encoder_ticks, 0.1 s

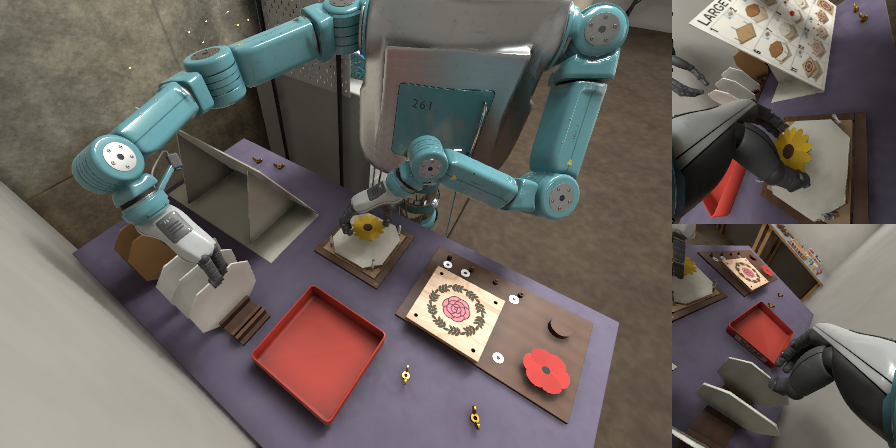R joints 89 46 -76 50 112 -78 -67, 597 -358 177, -1 -3 -100, 38 92 -3, 18, tips 15 30 124, 21 63 126, 4 64 125. L joints 46 4 -67 108 33 -79 12, 348 -121 67, 0 0 -100, -38 93 0, 72, tips 16 -1 124, 21 -89 125, 4 -89 125. Torso joints 301. Base. Camera 830 -54 656, -61 -18 -77, -25 97 -3
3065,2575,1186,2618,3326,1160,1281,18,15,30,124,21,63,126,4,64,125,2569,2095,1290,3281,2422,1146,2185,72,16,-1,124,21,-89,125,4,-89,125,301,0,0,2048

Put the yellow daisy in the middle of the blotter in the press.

3065,2575,1186,2618,3326,1161,1281,19,15,30,124,21,64,125,4,64,125,2566,2103,1291,3279,2424,1155,2178,57,15,-6,124,21,-87,125,4,-86,125,301,0,0,2048
